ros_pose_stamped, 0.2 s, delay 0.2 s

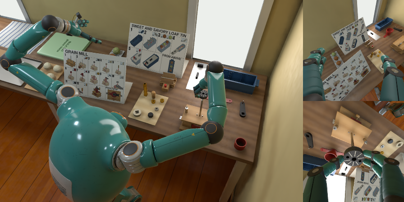R 570 -201 272, 11 21 -97, -78 62 5, 43, tips 0 -30 145, 12 29 146, -12 30 146. L 341 366 512, 79 -7 -61, -22 -96 -18, 126, tips 0 75 145, 12 -74 147, -12 -74 147. Base. Camera -245 -669 1338, 43 46 -77, 69 -72 -4
right_pose: {position: {x: 0.5700, y: -0.2011, z: 0.2724}, orientation: {x: -0.430, y: 0.895, z: 0.071, w: 0.095}}
right_gripper: {position: 0.0426}
right_thumb: {thumb_x: 0.0000, thumb_y: -0.0302, thumb_z: 0.1453}
right_index: {index_x: 0.0115, index_y: 0.0292, index_z: 0.1463}
right_middle: {middle_x: -0.0115, middle_y: 0.0299, middle_z: 0.1463}
left_pose: {position: {x: 0.3411, y: 0.3655, z: 0.5119}, orientation: {x: -0.887, y: 0.142, z: -0.439, w: 0.032}}
left_gripper: {position: 0.1261}
left_thumb: {thumb_x: 0.0000, thumb_y: 0.0751, thumb_z: 0.1454}
left_index: {index_x: 0.0115, index_y: -0.0741, index_z: 0.1465}
left_middle: {middle_x: -0.0115, middle_y: -0.0741, middle_z: 0.1465}
base: {forward: 0.0000, left: 0.0000, turn_left: 0.000}

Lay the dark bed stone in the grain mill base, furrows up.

right_pose: {position: {x: 0.5699, y: -0.2011, z: 0.2521}, orientation: {x: -0.429, y: 0.895, z: 0.071, w: 0.095}}
right_gripper: {position: 0.0276}
right_thumb: {thumb_x: 0.0000, thumb_y: -0.0206, thumb_z: 0.1428}
right_index: {index_x: 0.0115, index_y: 0.0213, index_z: 0.1446}
right_middle: {middle_x: -0.0115, middle_y: 0.0219, middle_z: 0.1446}
left_pose: {position: {x: 0.3409, y: 0.3655, z: 0.5121}, orientation: {x: -0.887, y: 0.142, z: -0.439, w: 0.031}}
